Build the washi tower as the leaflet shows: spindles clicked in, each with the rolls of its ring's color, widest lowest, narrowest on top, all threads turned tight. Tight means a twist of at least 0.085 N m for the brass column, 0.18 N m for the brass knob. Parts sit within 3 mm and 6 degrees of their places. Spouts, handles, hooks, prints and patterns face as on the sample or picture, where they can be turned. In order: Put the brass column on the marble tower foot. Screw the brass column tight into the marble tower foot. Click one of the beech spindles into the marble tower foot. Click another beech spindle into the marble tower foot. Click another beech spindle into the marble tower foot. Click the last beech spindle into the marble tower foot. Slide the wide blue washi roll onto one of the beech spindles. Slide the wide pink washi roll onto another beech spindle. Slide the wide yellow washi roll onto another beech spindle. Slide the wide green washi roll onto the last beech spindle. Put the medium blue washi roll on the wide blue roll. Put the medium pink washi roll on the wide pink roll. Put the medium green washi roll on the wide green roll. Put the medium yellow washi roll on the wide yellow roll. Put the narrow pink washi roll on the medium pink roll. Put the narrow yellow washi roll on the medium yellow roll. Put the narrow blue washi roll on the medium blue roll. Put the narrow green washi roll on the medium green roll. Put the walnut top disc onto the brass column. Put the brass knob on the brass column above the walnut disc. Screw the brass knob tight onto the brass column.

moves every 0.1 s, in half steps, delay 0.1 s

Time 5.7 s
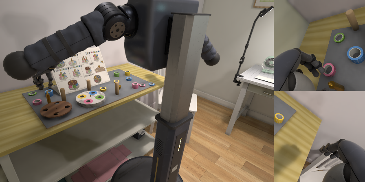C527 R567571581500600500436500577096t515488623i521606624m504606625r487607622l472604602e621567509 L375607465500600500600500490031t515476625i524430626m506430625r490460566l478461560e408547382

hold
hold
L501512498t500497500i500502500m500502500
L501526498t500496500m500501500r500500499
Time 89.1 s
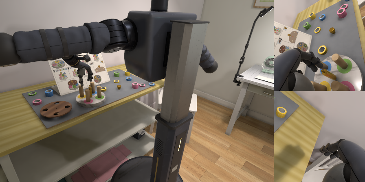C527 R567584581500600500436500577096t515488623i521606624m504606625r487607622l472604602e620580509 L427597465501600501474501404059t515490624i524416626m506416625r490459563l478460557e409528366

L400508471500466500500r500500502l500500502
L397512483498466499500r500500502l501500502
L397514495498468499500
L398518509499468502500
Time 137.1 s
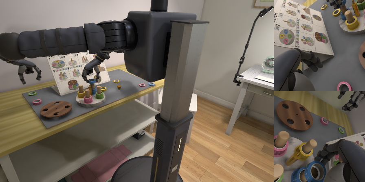C527 R434607493500600500405500468041t515519625i524575626m506575625r490542558l478541552e522561548 L358596465500600500442500419059t515490625i524416625m507416626r490460566l479461560e396534394

R502532501
R500536500
R500532500
R500524500
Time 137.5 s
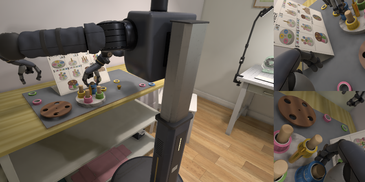C527 R434614494500600500405500468041t515519625i524575626m506575625r490542558l478541552e523564547 L358596465500600500442500419059t515490625i524416625m507416626r490460566l479461560e396534394

R500516500
R503510499t501506499i500497499m500497499r500501500
R503504499500502500500t500502500i500499500m500499500
R500500500t500499500i500501500m500501500r500499500
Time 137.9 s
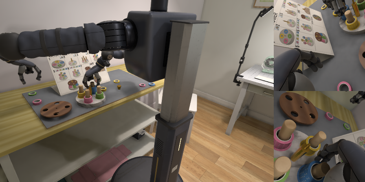C527 R434616493500600500405500468041t515518625i524575625m506575625r490542558l478541552e524565546 L358596465500600500442500419059t515490625i524416625m507416626r490460566l479461560e396534394

Rt500498500i500502500m500502500r500499500
Rt500497500i500504500m500504500
Rt500496500i500505500m500505500
Rt500495500m500505500r500500503l500499502
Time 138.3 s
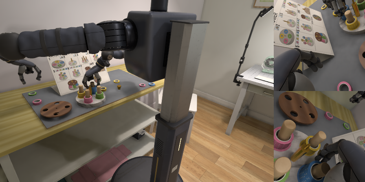C527 R434616493500600500405500468049t515515625i524579626m506579625r490541558l478541552e523565546 L358596465500600500442500419059t515490625i524416625m507416626r490460566l479461560e396534394

Rt500497500m500503500r500500504l501497503
R502496501m500501500r500499503l501498504 L500502500
R500478500r500500502 L500516500
R500458500t500497500i500503500m500502500r500500502 L502534501
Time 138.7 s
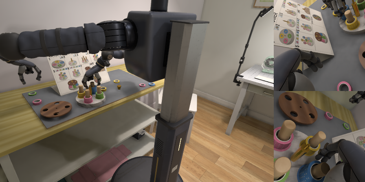C527 R434614494500600500405500468054t515512625i524581626m506581625r490541562l479539556e523565547 L358598465500600500442500419059t515490625i524416625m507416626r490460566l479461560e396535395

R500434500r500500502l500500502 L502562501
R503420507500504500500t500498500m500502500r500500502 L500582500
R515424537500512500500r500500502l500500502e514458530 L500584500
R527442571500520500500r500500502e538462540 L500572500
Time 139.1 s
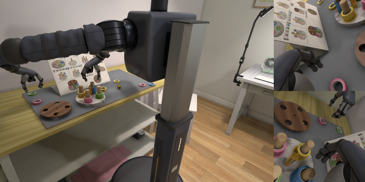C527 R435599497500600500404500472059t515510625i524584625m506583625r490541564l478539558e523557551 L357613465500600500442500419059t515490625i524416625m507416626r490460566l479461560e396541399

R537460591500526500500l500500501 L502550501
R540472598500526500500 L503530499
R539480600500526500500 L503512499
R538486599501526498500
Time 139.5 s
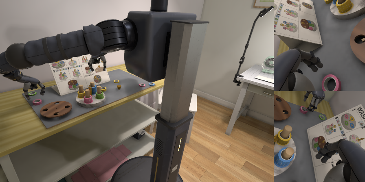C527 R443592517499600500400499491059t515510625i524584625m506584625r490541566l478539559e537553559 L358621465500600500442500419059t515490625i524416625m507416626r490460566l479461560e397545401

R538490599501526498500
R538490601500524500500
R540492603500524500500
R541496601500526500500e560482514
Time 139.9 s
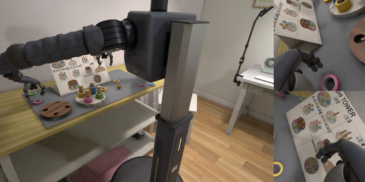C527 R451590539500600500400500510059t515510625i524584625m506584625r490541566l478539559e551551563 L358621465500600500442500419059t515490625i524416625m507416626r490460566l479461560e397544401

R539498600500526500500 L500500500
R536500600500526500500
R536506600501526498500
R539512597501526498500
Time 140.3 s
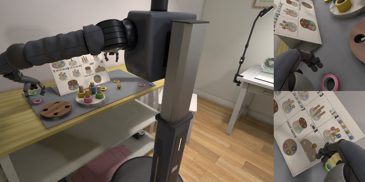C527 R459590561500600500404500529059t515510625i524584625m506584625r490541566l478539559e562548565 L358621465500600500442500418059t515490625i524416625m507416626r490460566l479461560e397544401

R534516582500522500500
R525520562500516500500
R513522539502512501500
R507520519502508501500
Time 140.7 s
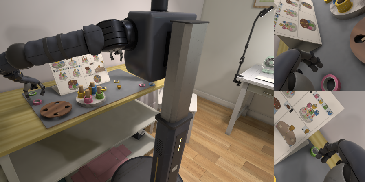C527 R465594575500600500409500542059t515510625i524584625m506584625r490541566l478539559e567549564 L358621465500600500442500419059t515490625i524416625m507416626r490460566l479461560e397544401

R503512507
hold
hold
hold
L499510502t500499500i500501500m500501500
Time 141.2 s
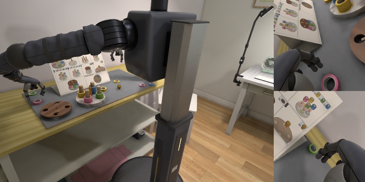C527 R465596576500600500410500543059t515510625i524584625m506584625r490541566l478539559e568550564 L358621465500600500442500419059t515490625i524416625m507416626r490460566l479461560e397544401

L501520503t500494499i500503500m500503499r500500498l500500498
L501530503t500499500i500501500m500501500r499500500l500500499
L499534502t500495500i500503500m500503500r500500499l500500499
L500530500t500500501i500501500m499500500r500500501l500500501
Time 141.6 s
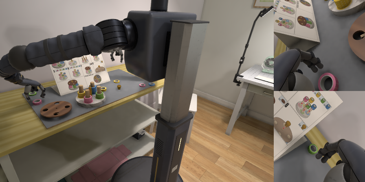C527 R465596576500600500410500543059t515510625i524584625m506584625r490541566l478539559e568550564 L358627465500600500442500418054t515487624i524418625m507418625r490460565l479461559e397548404

L500522500t500495500i500502500m500502500r500499500l501500500
L500514500t500501500r500500501l500500501
L500508500t500497499i500504500m500504500
Lt500496500i500505500m500505500
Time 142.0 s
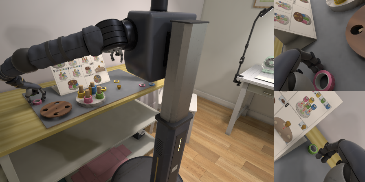C527 R465596576500600500410500543059t515510625i524584625m506584625r490541566l478539559e568550564 L358630465500600500442500419049t515485625i524421625m507421625r490460566l479461560e398550406

Li500505500m500505500
Lt500496500i500505500m500505500
Lt500501500i499500500m500505500
Lt500497500i500501500m500501500
